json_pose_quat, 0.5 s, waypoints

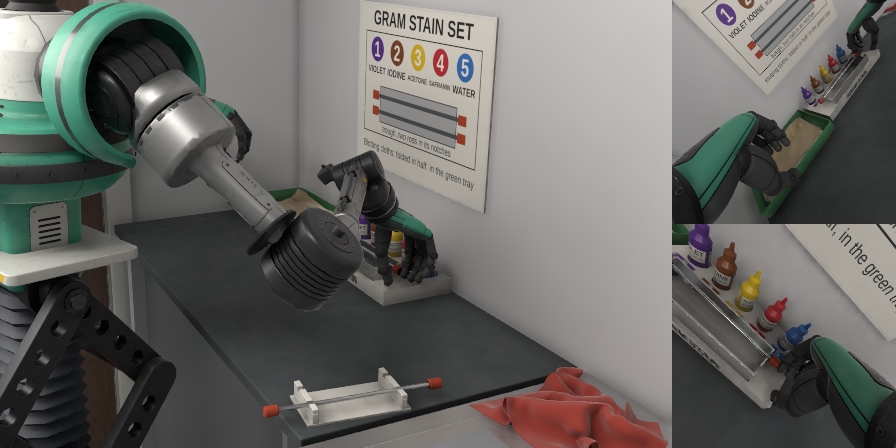R 495 -252 896, 0 0 -100, 99 -15 0, 26, tips 15 26 124, 21 67 125, 4 67 125, -13 68 121, -28 69 110. L 517 211 1016, 16 -18 -97, -67 70 -24, 34, tips 15 -23 124, 21 -72 125, 4 -72 125, -13 -72 122, -27 -74 109. Base. Camera -574 -1107 1422, 70 65 -31, 69 -73 1
{"right": {"position": [0.495, -0.252, 0.896], "rotation": [0.001, -0.758, -0.653, 0.000], "gripper": 0.026, "thumb": [0.015, 0.026, 0.124], "index": [0.021, 0.067, 0.125], "middle": [0.004, 0.067, 0.125], "ring": [-0.013, 0.068, 0.121], "little": [-0.028, 0.069, 0.110]}, "left": {"position": [0.517, 0.211, 1.016], "rotation": [0.043, -0.372, 0.920, -0.114], "gripper": 0.034, "thumb": [0.015, -0.023, 0.124], "index": [0.021, -0.072, 0.125], "middle": [0.004, -0.072, 0.125], "ring": [-0.013, -0.072, 0.122], "little": [-0.027, -0.074, 0.109]}, "base": [0.000, 0.000, 0.000]}

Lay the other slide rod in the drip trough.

{"right": {"position": [0.488, -0.264, 0.912], "rotation": [0.004, -0.756, -0.654, -0.001], "index": [0.021, 0.068, 0.125]}, "left": {"position": [0.517, 0.212, 1.016]}}
